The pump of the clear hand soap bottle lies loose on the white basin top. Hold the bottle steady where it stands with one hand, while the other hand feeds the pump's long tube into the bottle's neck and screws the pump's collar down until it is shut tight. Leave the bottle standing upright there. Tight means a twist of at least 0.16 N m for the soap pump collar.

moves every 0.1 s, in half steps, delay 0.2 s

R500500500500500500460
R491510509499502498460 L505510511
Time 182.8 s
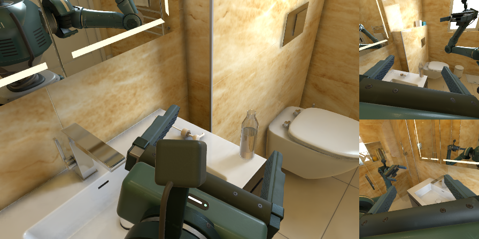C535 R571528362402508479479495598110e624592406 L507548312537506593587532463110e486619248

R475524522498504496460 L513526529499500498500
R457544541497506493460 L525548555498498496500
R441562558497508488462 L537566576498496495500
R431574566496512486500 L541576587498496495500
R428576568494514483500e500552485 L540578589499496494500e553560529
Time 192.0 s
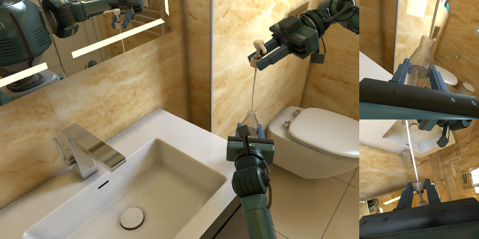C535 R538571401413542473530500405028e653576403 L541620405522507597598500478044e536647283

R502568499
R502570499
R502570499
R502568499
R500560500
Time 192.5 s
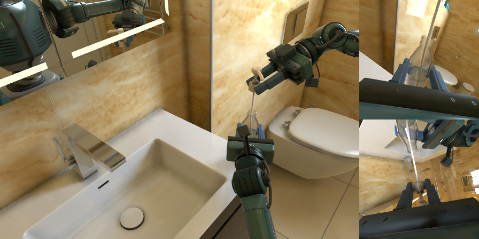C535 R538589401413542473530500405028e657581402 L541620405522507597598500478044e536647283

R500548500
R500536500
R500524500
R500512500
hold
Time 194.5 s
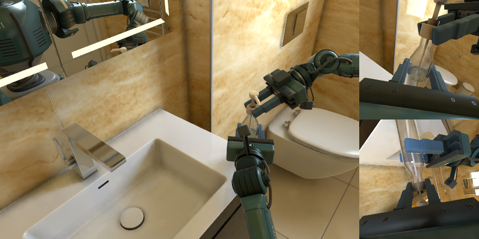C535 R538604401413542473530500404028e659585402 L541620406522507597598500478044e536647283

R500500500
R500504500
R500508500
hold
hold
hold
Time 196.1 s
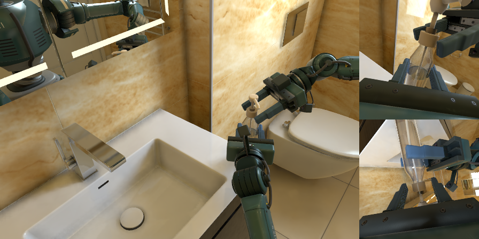C535 R538607401413542473530500405055e659585402 L541620405522507597598500478044e536647283

R500500500507490492500
R500500500517480484500
R501502502526468475500
R500504500531460471500
R500502500534456469500
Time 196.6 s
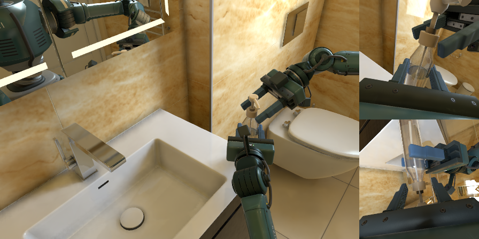C535 R538607401418549469537503407055e656584403 L541620405522507597598500478044e536647283

R500502500537454470500
R501504502538454472500
R503504501538452472500
R503502501539450474500
R501502502539450476500
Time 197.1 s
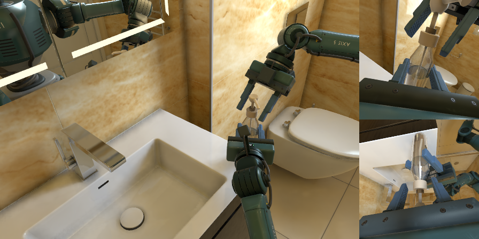C535 R538608401453580463575515436055e638578406 L541620406522507597598500478044e536647283

R501504502540448477500
R503502501540446477500
R503502501540446477500e448464486
R501502502539446480500
R501502502532444488500
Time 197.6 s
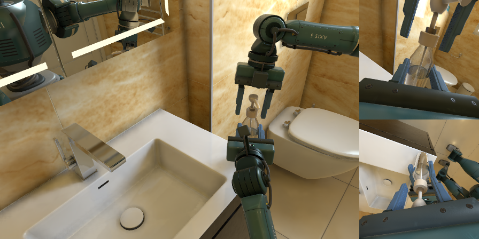C535 R539608401487597481598510484055e620570405 L541620406522507597598500478044e536647283

R501502502523442492500
R501502502512442497500
R500502500504446500500
R500500500500466500500
R500500500
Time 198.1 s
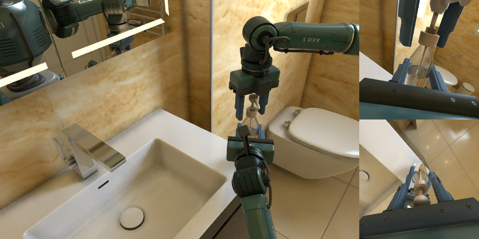C535 R539608401500600500595500532055e613566403 L541620406522507597598500478044e536647283

R499500498500498500500
hold
R500500500500500500487
R502500499
R504498498500502500460
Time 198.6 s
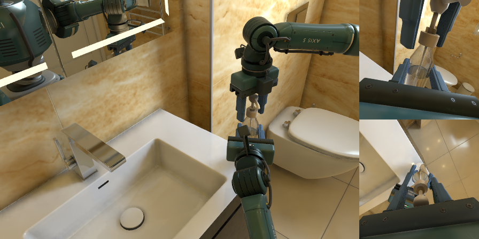C535 R539608401500600500589500546055e613566403 L541620406522507597598500478044e536647283

R503498501500502500460
R501500502500500500466
R500500500
R499500498500504500500
R500500500500530500500
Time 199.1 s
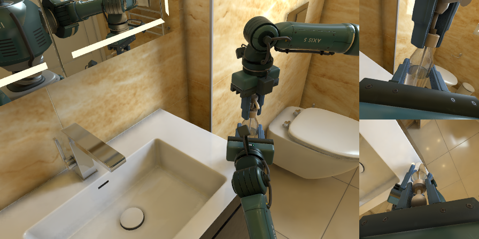C535 R540608401500600500589500545028e613566403 L540620406522507597598500478044e536647283

R500500500500560500500 L500500500
R500500500500584500500
R500500500500598500500
R499500498500604500500e501488497
R499500498500606500500
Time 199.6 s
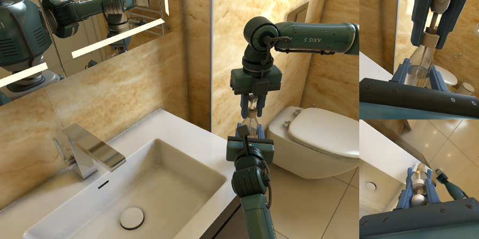C535 R540608401500600500600500500028e613566403 L540620406522507597598500478044e536647283

R499500498498606501500
R500500500498604501500
R500500500498592501500
R500500500500576500540
R500500500500546500540
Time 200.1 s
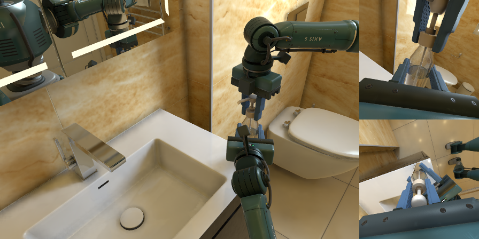C535 R540608401500600500558500419028e614563402 L540620405522507597598500478044e536647283

R500500500498518501540
R500500500498502501540
R500500500500500500540
R500500500500500500540
R500500500500500500540
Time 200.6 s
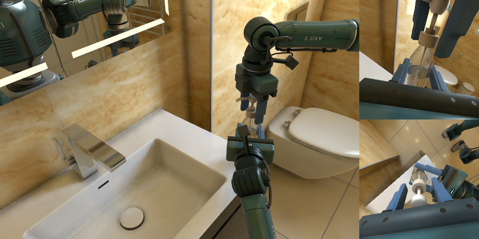C535 R540608401500600500534500406061e614563402 L540620406522507597598500478044e536647283

R500500500500498500533
hold
hold
hold
hold
